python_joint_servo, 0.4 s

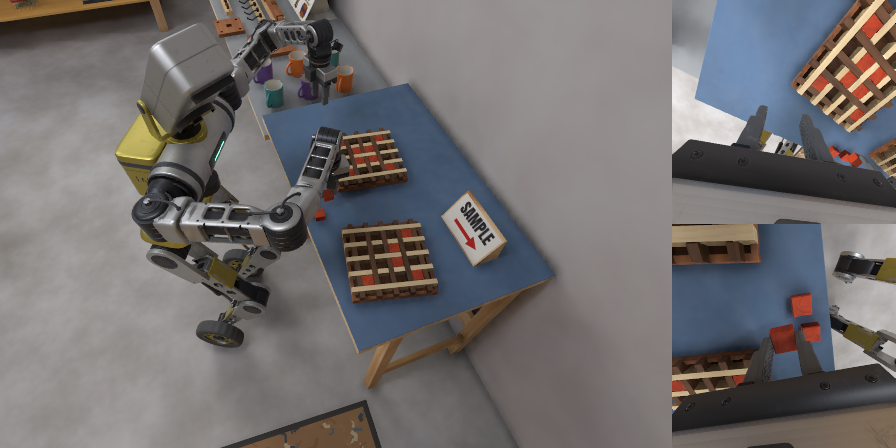R joints 99 5 -94 90 -81 87 -33, 390 59 82, 0 0 -100, -88 -47 0, 30. L joints 96 81 -66 121 -73 115 90, 313 350 192, 0 0 -100, 72 -69 0, 44. Torso joints 344. Base. Camera 499 -661 983, -6 56 -83, 99 16 3
right.servo_j([1.730, 0.083, -1.638, 1.577, -1.415, 1.512, -0.576])
right.gripper.move(0.030)
left.servo_j([1.679, 1.420, -1.149, 2.104, -1.268, 2.009, 1.564])
left.gripper.move(0.044)
torso.move(0.344)
base.move(0.000, 0.000, 0.000)

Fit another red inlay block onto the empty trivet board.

right.servo_j([1.723, 0.233, -1.654, 1.471, -1.425, 1.537, -0.709])
right.gripper.move(0.020)
